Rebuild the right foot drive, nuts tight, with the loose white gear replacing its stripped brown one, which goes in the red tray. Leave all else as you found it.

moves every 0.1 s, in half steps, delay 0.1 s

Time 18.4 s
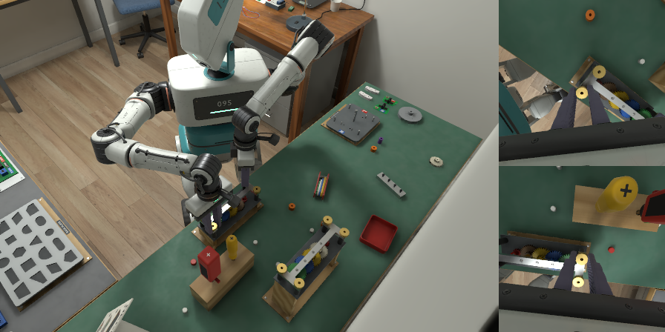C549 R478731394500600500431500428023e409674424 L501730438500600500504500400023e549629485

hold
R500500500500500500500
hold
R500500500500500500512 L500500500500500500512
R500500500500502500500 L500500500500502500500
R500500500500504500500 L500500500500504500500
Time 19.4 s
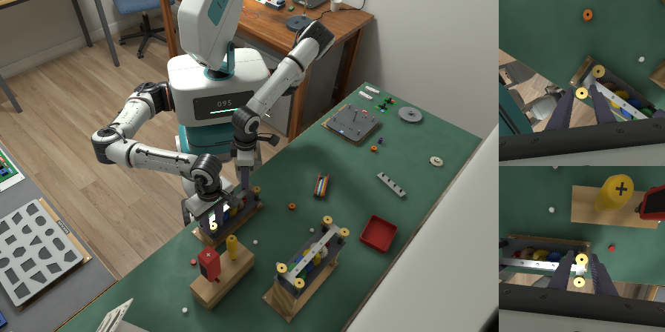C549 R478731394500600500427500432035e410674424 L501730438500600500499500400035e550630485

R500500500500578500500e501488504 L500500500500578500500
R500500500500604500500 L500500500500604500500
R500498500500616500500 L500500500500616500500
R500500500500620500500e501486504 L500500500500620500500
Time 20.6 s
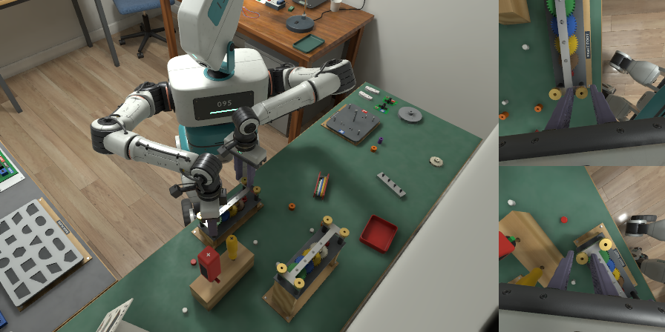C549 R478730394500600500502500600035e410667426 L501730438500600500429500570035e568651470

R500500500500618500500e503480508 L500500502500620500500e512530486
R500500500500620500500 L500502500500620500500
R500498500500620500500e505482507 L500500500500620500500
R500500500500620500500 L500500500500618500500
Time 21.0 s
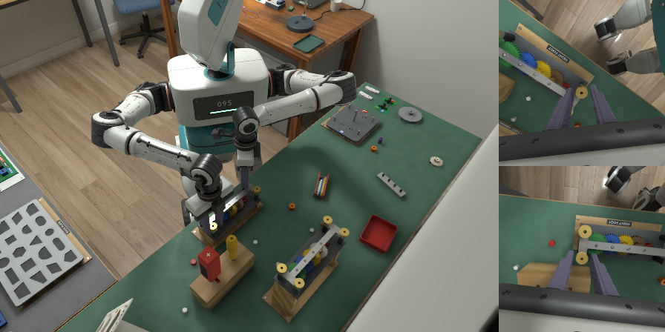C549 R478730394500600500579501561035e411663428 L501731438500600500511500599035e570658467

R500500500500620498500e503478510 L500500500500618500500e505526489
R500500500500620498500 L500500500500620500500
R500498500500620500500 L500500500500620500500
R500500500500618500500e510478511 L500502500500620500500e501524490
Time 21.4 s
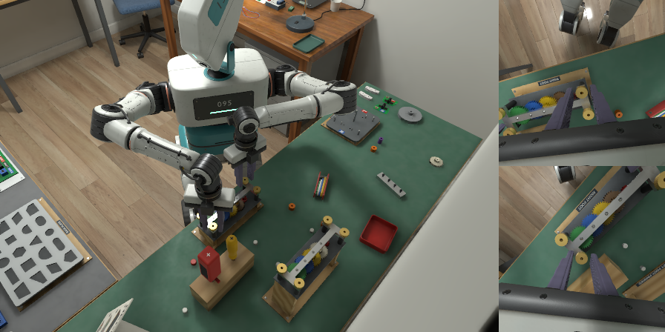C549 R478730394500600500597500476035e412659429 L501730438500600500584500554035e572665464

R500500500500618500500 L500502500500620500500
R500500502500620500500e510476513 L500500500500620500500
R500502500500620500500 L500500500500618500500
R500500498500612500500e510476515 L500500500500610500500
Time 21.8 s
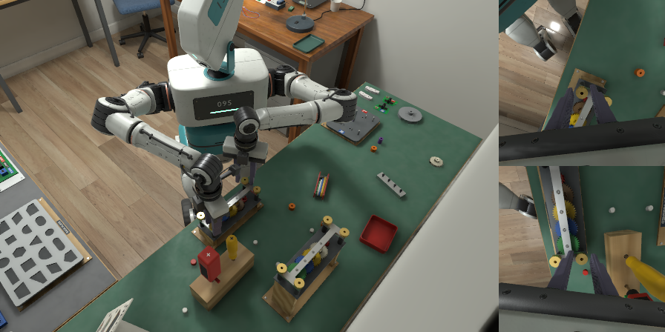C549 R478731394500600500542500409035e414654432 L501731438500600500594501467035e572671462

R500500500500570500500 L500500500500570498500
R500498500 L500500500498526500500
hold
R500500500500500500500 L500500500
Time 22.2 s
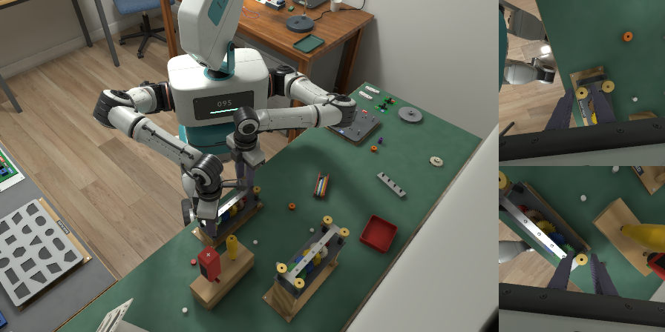C549 R478731394500600500490500401035e416651434 L501731438500600500565500424035e572674461

hold
R500500500
R500500500500500500465 L500500500500500498465
R500500500500498500500 L500500500500498498500
R500500500500494500500 L500500500500494500500
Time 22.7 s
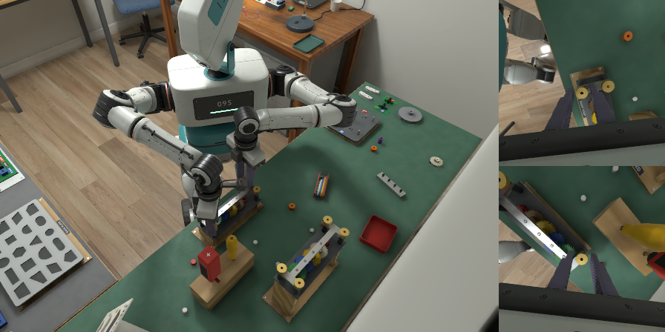C549 R478730394500600500489500401035e416651434 L501731438500600500565500424035e572674461

R500500500500492500500 L500500500500492500500
R498500500500490500500 L500500500500490500500
R498500500500474500500 L500500500500474500500
R498500500500454500500 L500500500500454500500
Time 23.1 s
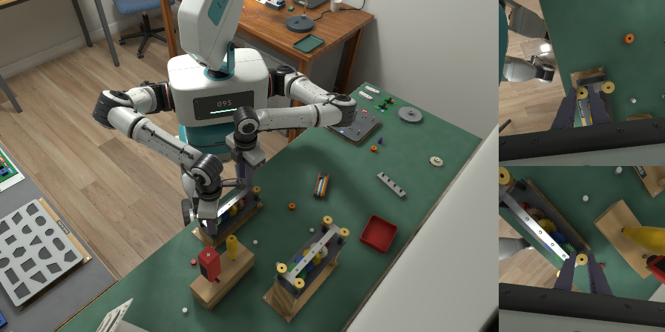C549 R478730394500600500495500400024e415651433 L501731438500600500569500427024e572673461

R500500500500422500500 L500500500500422500500e501480508
R500500500500394500500e491518491 L500500500500394500500
R500500498500382500500 L500500500500382500500
R500500498500380500500e488520489 L500500500500382500500
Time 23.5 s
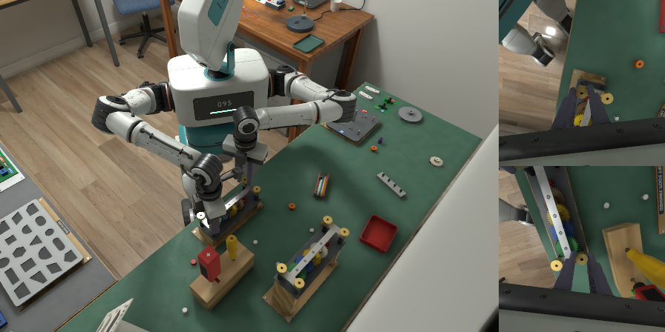C549 R478730394500600500548500412024e413655432 L501731438500600500597500474024e572670462

R500500498500382500500 L500500500500382500500
R500500498500382500500 L500500500500380500500e498470512
R500500498500380500500e495520491 L500500500500380500500
R500500498500380500500 L500500500500380500500
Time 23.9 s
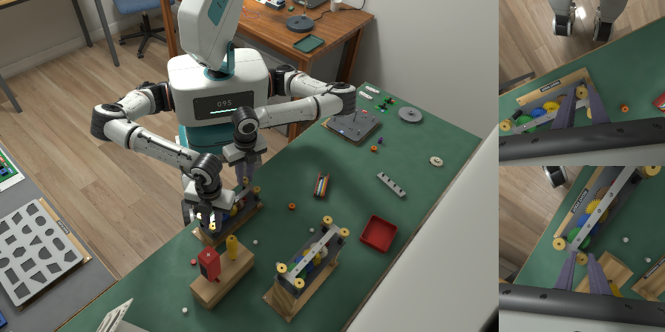C549 R478730394500600500598500483024e411660429 L501730438501600500581500559024e571664464

R500500498500380500500e497518492 L500500500500380500500
R502500498500380500500 L500500500500380500500e494468515
R502500498500380500500 L500500500500380500500
R502500498500380500500e495516495 L500500500500380500500
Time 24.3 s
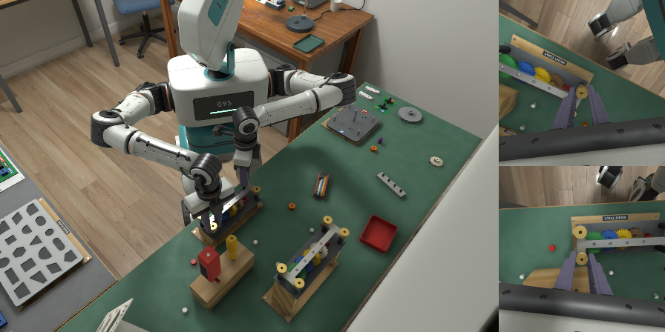C549 R477730394500600500575500566024e410663427 L501730438501600500504500600024e570658467

R502500498500380500500 L500500500500382500500
R502500500500380500500 L500500500500382500500e487462520
R502500500500382500500 L500500500500380500500
R502500500500380500500e499512496 L500500500500380500500
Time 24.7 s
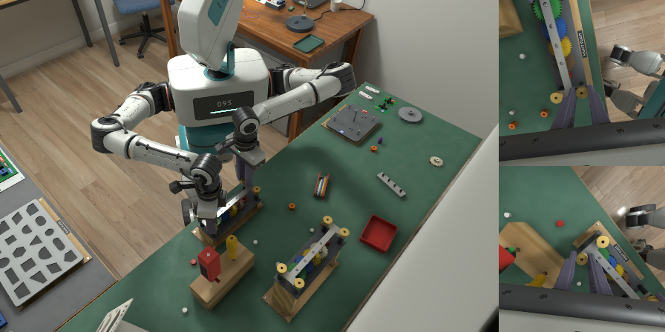C549 R477730394500600500495500600024e410667426 L501730438500600500425500566024e567650470

R502500500500380500500 L500500500500380500500
R502500500500380500500e499512496 L500500500500380500500e475462524
R502500500500380500500 L500500500500380500500
R502500502500380500500e501512496 L500500500500382500500
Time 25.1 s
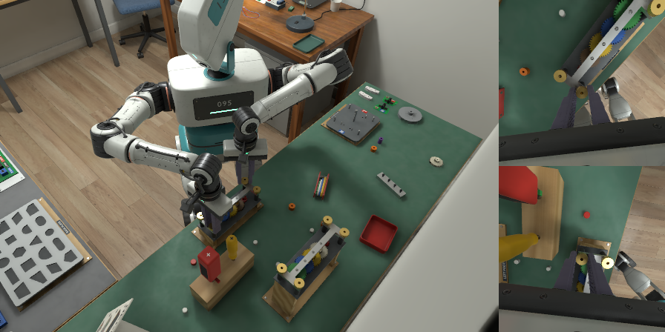C549 R478730394500600499419500559024e410670425 L501730438500600500402500482024e563642475

R500500502500380500500 L500500500500382500500
R500500502500380500500e501510496 L500500500500380498500
R500500502502380502500 L500500500500380498500
R500500502500388502500 L500500500500390500500
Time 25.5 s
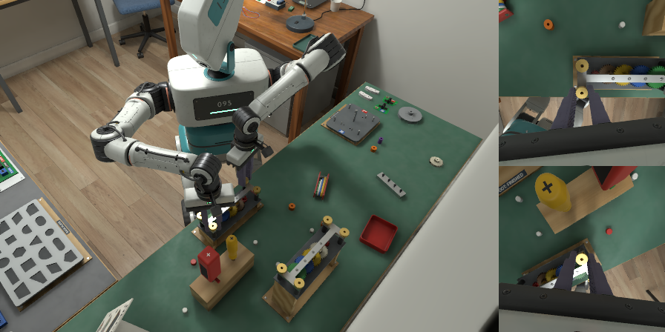C549 R478730394500600499404500473024e409673424 L501730438500600500453500412024e556635481

R500500500500430500500e500500500 L500500500500430500500
R500500500500474500500
hold
hold
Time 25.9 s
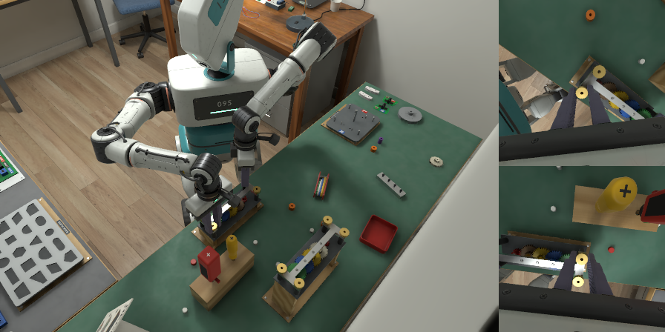C549 R478730394500600500431500427024e409674424 L501730438500600500505500400024e551630484

R500500500500504500512 L500500500500502500511
R500500500500506500500 L500500500500504500500
R500500500500506500500 L500500500500508500500
R500500500500512500500 L500500500500512500500
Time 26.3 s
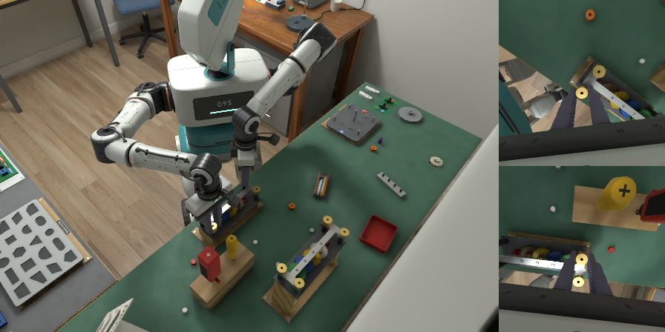C549 R478730394500600500430500429025e409674424 L501730438500600500503500400032e551631484

R500500500500526500500 L500500500500526500500
R500500500500546500500 L500500500500546500500e511508490
R500500500500578500500 L500500500500578500500
R500500500500606500500 L500500500500606500500
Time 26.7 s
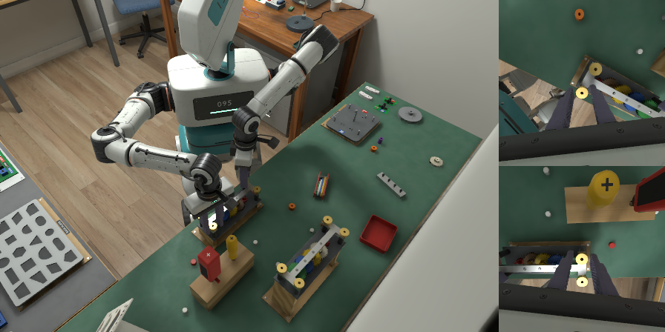C549 R478730394500600500417500444036e409673424 L501730438500600500483500401035e553632483

R500502500500618500500e501488504 L500502500500616500500
R500500500500620500500 L500500500500618500500
R500498502500618500500e501488504 L500500500500620500500
R500500500500618500500 L500500500500620500500
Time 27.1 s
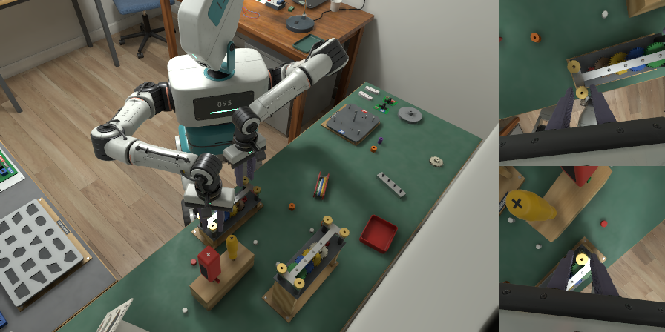C549 R478730394500600499403500524036e410671425 L501730438500600501416500446035e561639477

R500500500500620500500e501484506 L500500500500618500500
R500500500500620500500 L500500500500618500500e520532481
R500500500500620498500 L500500500500620500500
R500500500500620498500e499488504 L500500500500620500500
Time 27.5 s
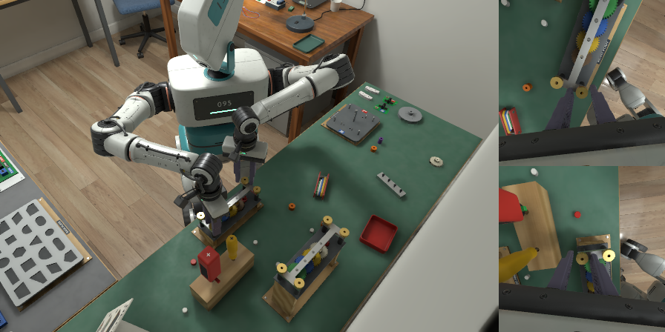C549 R478730394500600500458500591036e410668426 L501730438500600500405500532035e566647472

R498500500500620500500 L500502500500620502500
R500500500502620500500e505480507 L500502500500620500500e512532484
R500500500500620500500 L500500500500618500500
R500500500500620500500 L498500500500618500500
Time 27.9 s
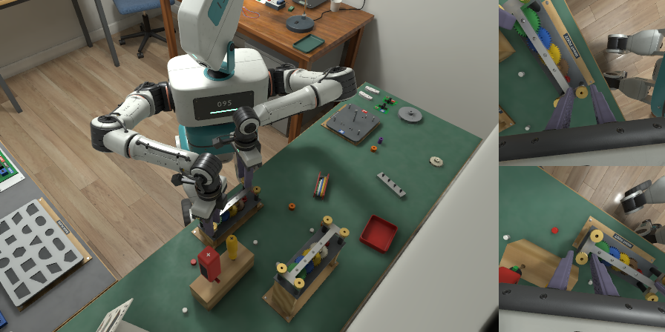C549 R478730394500600500545500589036e410665427 L501730438500600500467500594035e569655468

R500500500500618500500e503482508 L500500500500620500500e508530487
R500500500500618500500 L500500500500620500500
R500498500500620498500e503478510 L500500502500618500500
R500500500500620498500 L500502500500618500500
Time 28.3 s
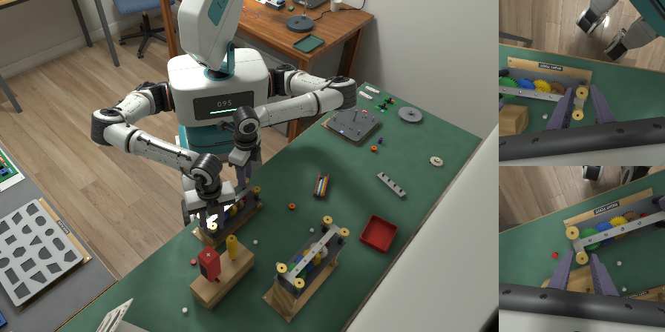C549 R478730394500600500598501521036e411661428 L501730438500600500553500585035e571662465

R500500500500620500500 L500500500500620500500e501524490
R500500502500620500500e510478511 L500500500500620500500
R500500500500620500500 L500500500500620500500
R500500500500610500500e508478513 L500500500500612500500
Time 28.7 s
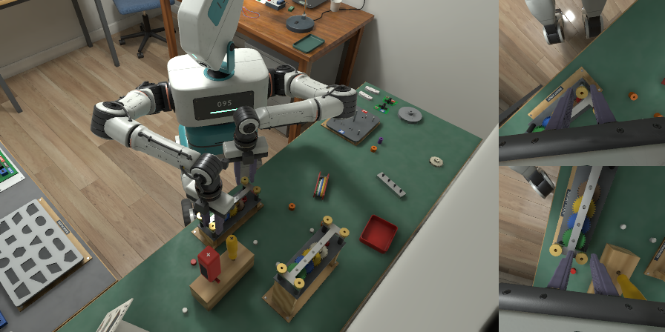C549 R478730394500600500577500436036e412657430 L501730438500600500599500512035e572668463

R500500500500570498500 L500500500500570498500
hold
L500500500500504500500
hold
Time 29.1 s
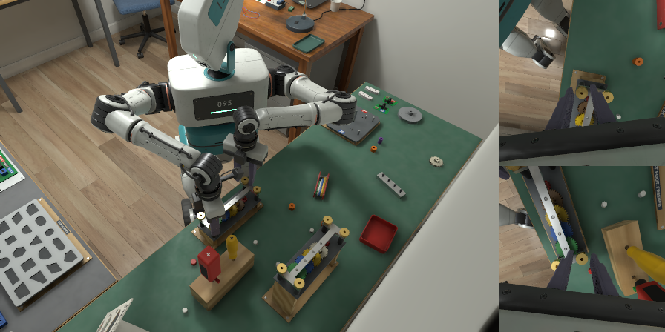C549 R478730394500600500534500406036e413654432 L501730438500600500591500460035e572671461

hold
R500500500500498500465 L498500500500496500465
R500500500500496502500 L498500500500494500500
R500500500500494502500 L500500500500492500500
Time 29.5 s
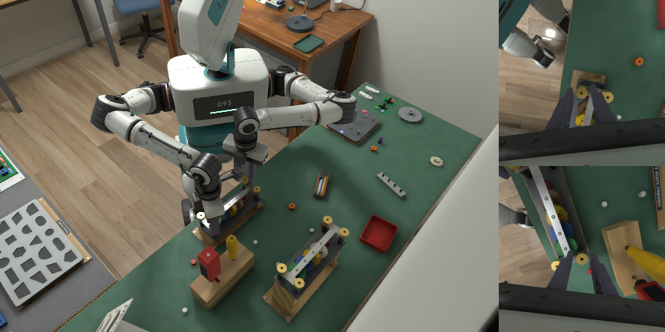C549 R478730394500600500534499406036e413654432 L501730438500600500592500460035e572671461

R500500500500488500500 L502500500500490500500
R500500500500474498500 L500500500500474500500
R500500500500454500500 L500500500500452500500
R500500500500422500500e495514493 L500500500500422500500e499478508
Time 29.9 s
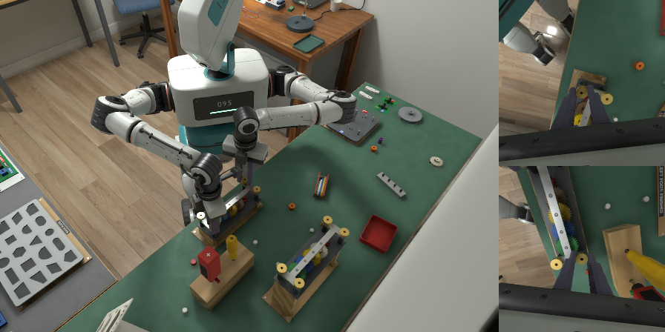C549 R478730394500600500545500410024e413655432 L501730438500600500596500471023e572671462

R500500500500394500500 L500500500500396500500
R500500500500382500500e494520489 L500500500500384500500
R500500500500380500500 L500500500500380500500
R500500500500380500500e497520490 L500500500500380500500e495470511
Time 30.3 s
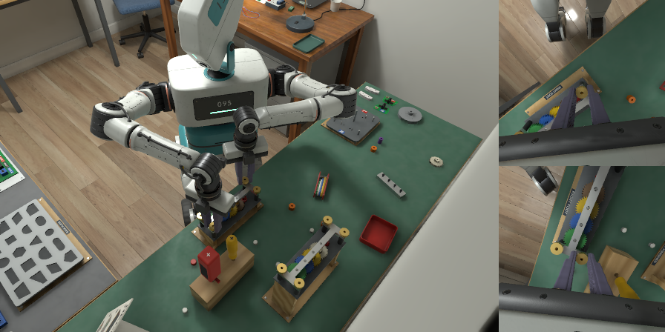C549 R478730394500600500592500462024e411658430 L501730438500600500592500540023e572666464

R500500500500382500500 L500500500500380500500
R500500500500382502500e499518492 L498500500500380500500
R500500500500380502500 L498500500500380500500
R500500500500380500500e499514494 L498500500500382500500e490466515
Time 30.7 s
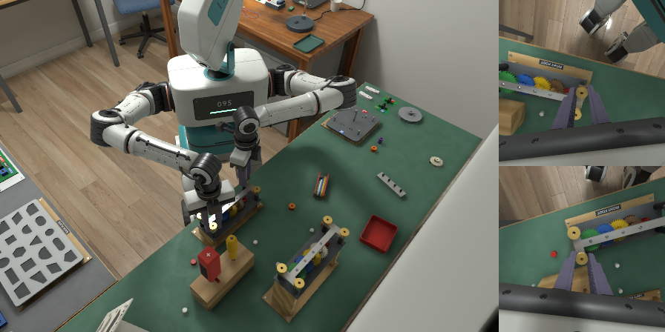C549 R478730394500600500588500548024e410663428 L501730438500600500526500597023e571660466

R502500500500380500500 L498500500500382500500
R502500500500380500500 L498500500500380500500
R502500500500380500500e499514494 L498500500500380500500e486464518
R502500500500380500500 L498500500500380502500
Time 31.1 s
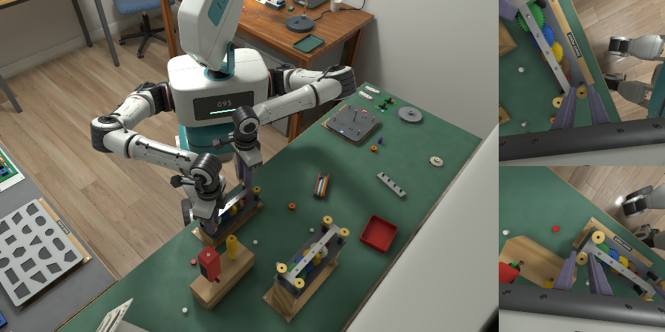C549 R478730394500600500518500598024e410667426 L501730438501600500441500581023e569653469

R502500500500380500500e499512496 L498500500500380500500
R502500500500380500500 L498500500500380500500
R500500500500380500500e499512496 L498500500500380500500e477460523
R500500500500380500500 L500500500500382500500
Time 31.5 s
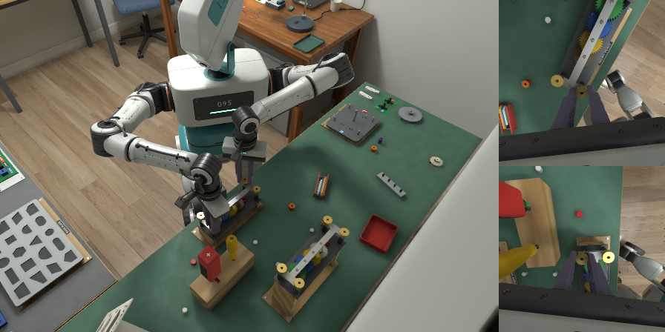C549 R478730394500600500434500575024e410670425 L501730438500600500400500504023e565645473

R500500500500380500500 L500500500500382500500
R500500500500380500500e502510498 L500500500500380500500e466462529
R500500500500380500500 L500500500500380500500
R500500500500380500500 L500500500500380500500
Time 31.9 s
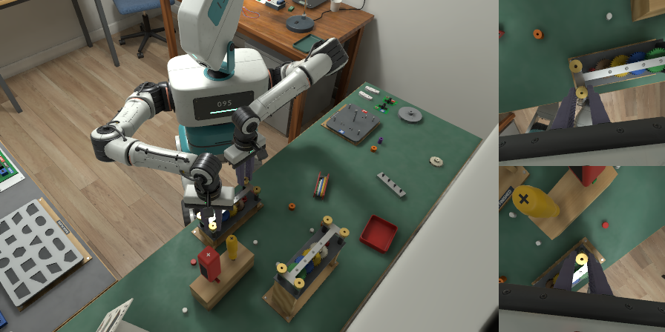C549 R478730394500600500400500495024e409673424 L501730438500600500435500424023e559637479

R500500500500388502500e502506498 L500500500500390500500
R500500500500430500500 L500500500500432498500
L500500500500474498500
R500500500500496500500 L500500500500496500500
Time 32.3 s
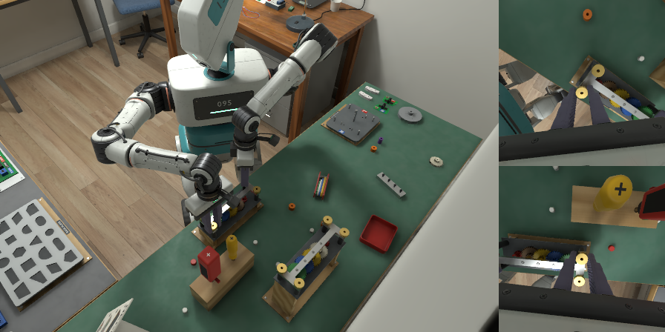C549 R478730394500600500430500429024e410674424 L501730438500600500503500400023e551631484

hold
hold
R500500500500502500511 L500500500500502500511
R500500500500506500500 L500500500500506500500
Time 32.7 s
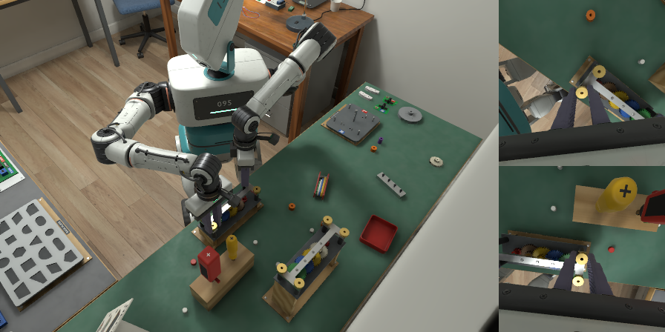C549 R478730394500600500431500428024e410674424 L501730438500600500505500400023e551630484

R500500500500508500500 L500500500500508500500
R500500500500510500500 L500500500500510500500
R500500500500526500500 L500500500500526500500
R500500500500548500500 L500500500500548500500
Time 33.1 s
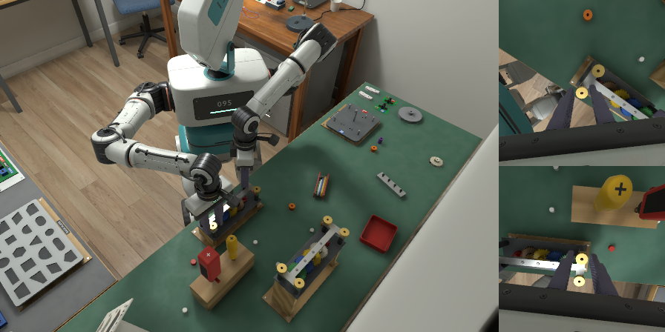C549 R478730394500600500427500431035e410674424 L501730438500600500499500400034e551631484

R500500500500578500500e500492502 L500500500500578500500
R500500500500604500500 L500500500500604500500
R500500500500616500500e501486504 L500500500500616500500
R500502500500620500500 L500500500500618500500
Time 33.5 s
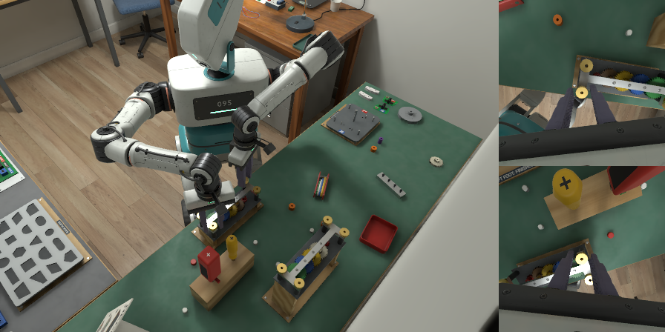C549 R478730394500600500402500480035e409673424 L501730438500600500447500415034e557636480

R500500500500620500500e503486504 L500500500500620500500
R500500500500620500500 L500502500500620500500e525534478
R500500500500620500500 L500502500500618500500
R500500500500620500500e503486504 L500500500500618500500
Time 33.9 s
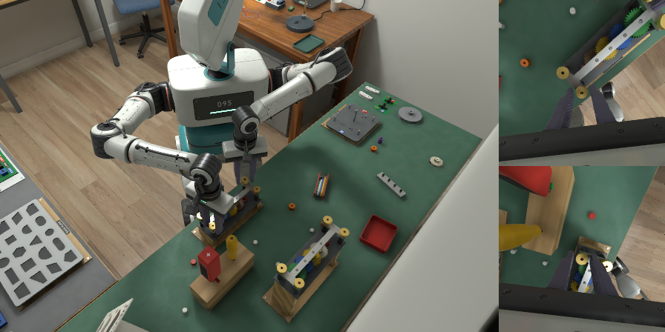C549 R478730394500600500423500564035e410670425 L501730438500600500401500489034e564644474

R500500500500618500500 L500500500500620500500
R500500500500618500500e503484506 L500500500500620500500
R500500500500620500500 L500500500500620500500
R502498500500620500500e503482506 L500500500500620500500e512530486
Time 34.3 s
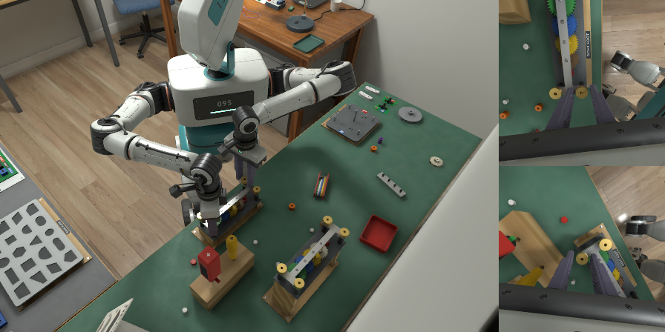C549 R478730394500600500501500600035e410667426 L501730438500600500429500570034e568652470

R500500500500620500500 L500500500500618500500
R500500502500620500500e501482508 L500500500500618500500
R500500500500620498500 L500502500502620500500
R500500500500620500500e503480510 L500500500500620500500e504528487
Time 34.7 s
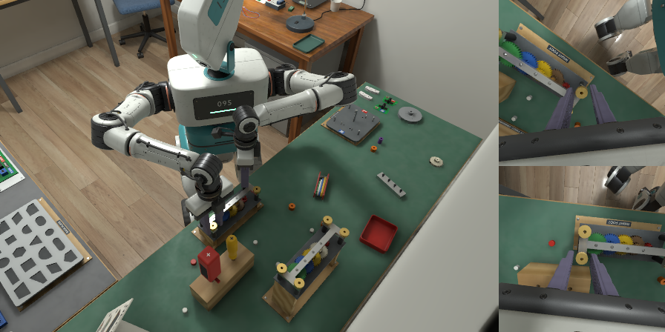C549 R478730394500600500579501561035e411663427 L501730438500600500510500599034e571659466

R498500500500620500500 L498500500500620500500
R500498500500618500500e507480509 L500500500500620500500
R500500500500618498500 L500500500500618500500
R500500500500620500500e508478511 L500500500500618500500e501522492
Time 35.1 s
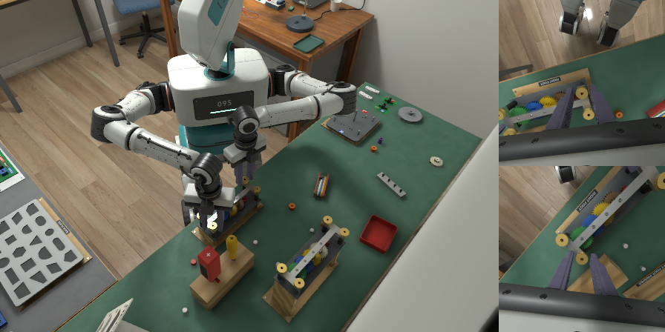C549 R478730394500600500597500476035e412659429 L501730438500600500584500553034e572666464

R500500500500620500500 L500500500500620500500
R500500500500612500500e508478511 L500500500500612500500
R500500500500570498500 L500502500500570500500
hold
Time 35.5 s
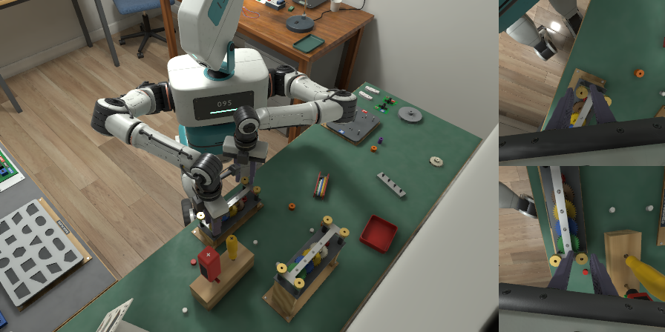C549 R478730394500600500544500410035e413655431 L501730438500600501595500470034e572671462

R500500500500504500500 L500500500500504498500
hold
hold
R500500500500496500465 L500500500500496500465
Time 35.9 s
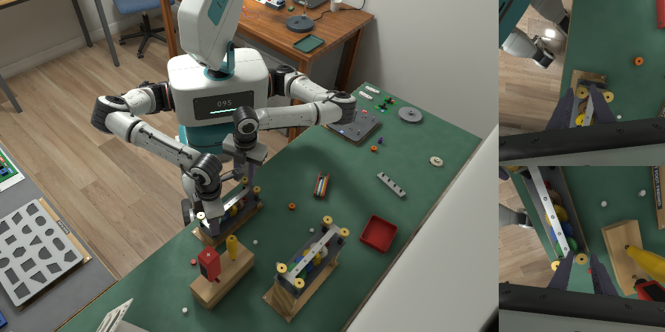C549 R478730394500600500533500406035e413654432 L501730438500600500591500459034e572671461

R500500500500494500500 L500500500500494500500
R500500500500492500500 L500500500500494500500
R500500500500488500500 L500500500500490500500
R500500500500474500500 L500500500500474500500
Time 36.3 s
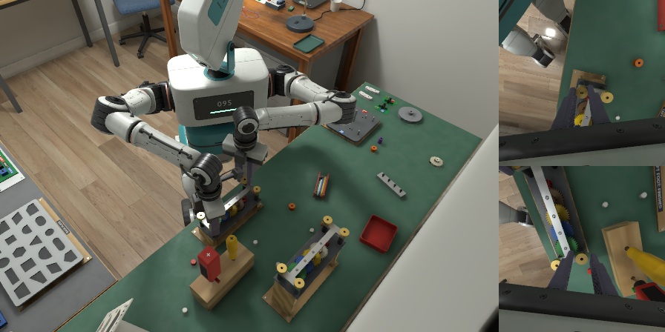C549 R478730394500600500537500407035e413654432 L501730438500600500593500462023e572671461

R500500500500454500500 L500500500500452500500
R500500500500422500500e495512495 L500500502500422500500
R500500500500396500500 L500500502500396500500e502474512
R500500500500384500500 L500500502500384500500
